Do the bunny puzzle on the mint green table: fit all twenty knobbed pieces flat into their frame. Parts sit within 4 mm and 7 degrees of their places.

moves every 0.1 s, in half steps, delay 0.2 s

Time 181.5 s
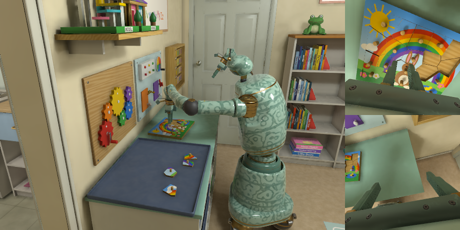C520 R582596749445583513524500597110e657599770 L496652638499600499526501597026e526603569

L503498389499504497500e527512406
L503500389499506497500e531510411
L503500389
L503500389498504499500
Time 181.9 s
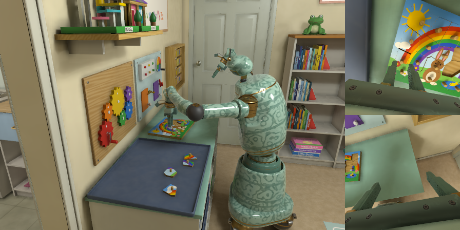C520 R582596749445583513524500597110e657599770 L496650617499600500529500596026e530605553

L503500389498506499500
L505500390
L503500389501504498500
L502498391501504498500
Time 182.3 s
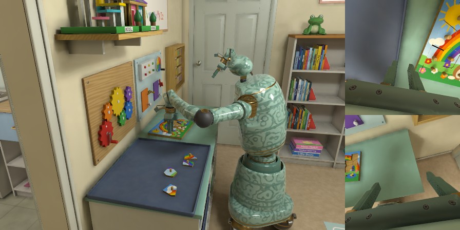C520 R582596749445583513524500597110e657599770 L496650593499600500533501595026e539606534

L502500391498504499500
L502500391498504499500
L502498391500504500500
L502498391500504500500
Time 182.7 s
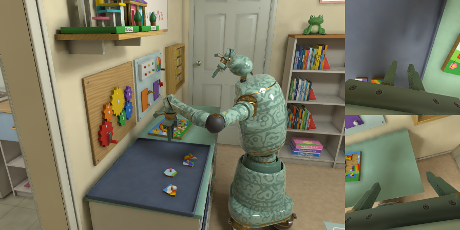C520 R582596749445583513524500597110e657599770 L496650568500600500535500594026e551607521

L502498391498504499500
L502500391498504499500
L504500394500504500500
L504502394500504500500
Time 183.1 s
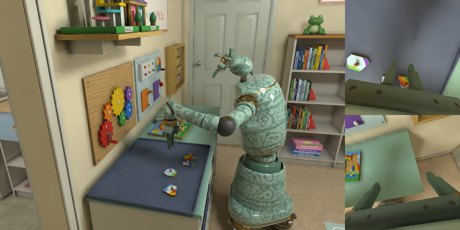C520 R582596749445583513524500597110e657599770 L496650544500600500539500592026e561607513

L503508402498504499500
L501512414498504499500
L501518433498504499500
L502522456499504502500
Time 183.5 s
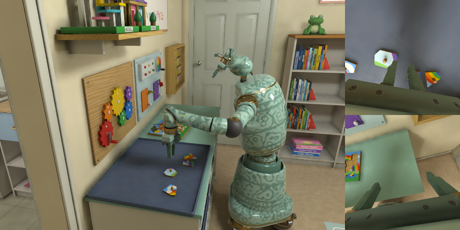C520 R582596749445583513524500597110e657599770 L496652519500600500542500591026e568607509

L499518477
L499508491
hold
hold
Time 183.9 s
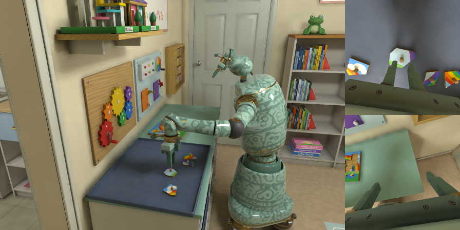C520 R582596749445583513524500597110e657599770 L496656510500600500544500590026e569608508

L501514503
L499528502
L500530500
L500524500
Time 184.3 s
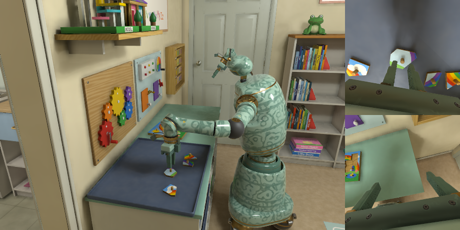C520 R582596749445583513524500597110e657599770 L496657510500600500544500590026e569608508

L500516500
L500510500
hold
hold
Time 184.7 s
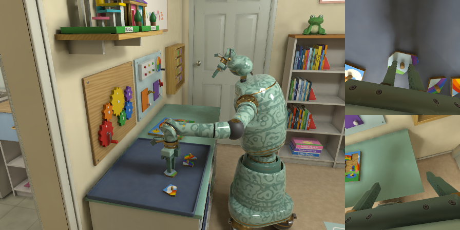C520 R582596749445583513524500597110e657599770 L496663510500600500544500590026e569609508

L502498501500500500474
hold
hold
hold
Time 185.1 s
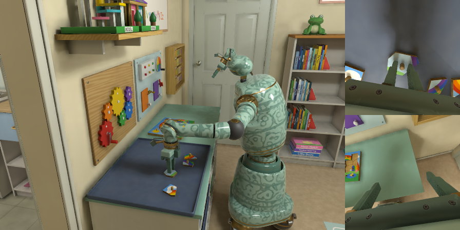C520 R582596749445583513524500597110e657599770 L496664510500600500544500590009e569609508

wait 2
L500482500
L501464504
L503452528500498500500
L505448556500496500500
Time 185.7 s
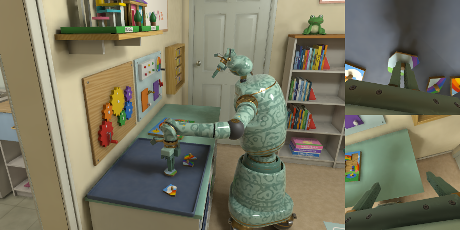C520 R582596749445583513524500597110e657599770 L496661510500600500544500590009e569609508

L506458582500496500500
L508472597501496498500
L508486604501496498500
L508496604500496500500
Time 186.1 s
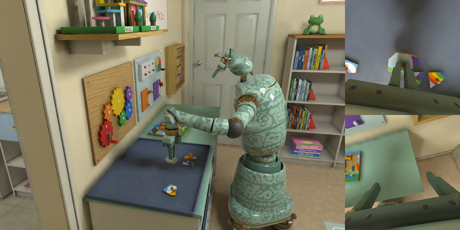C520 R582596749445583513524500597110e657599770 L497651524499600499541501591009e568608509

L508500604
L509500606502496501500e468496519
L509500606
L507500606503496499500
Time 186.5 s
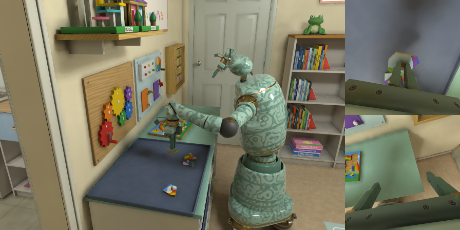C520 R582596749445583514524500597110e657599770 L499650550499600499538501592009e561608513

L507500606503496499500
L508500604500496500500
L508498604
L508498604502496501500
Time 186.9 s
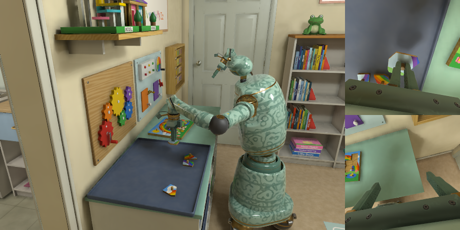C520 R582596749445583513524500597110e657599770 L501650574500600499535501594009e550607521

L508498604502496501500
L508500604502496501500
L508500604
L508498604499496502500
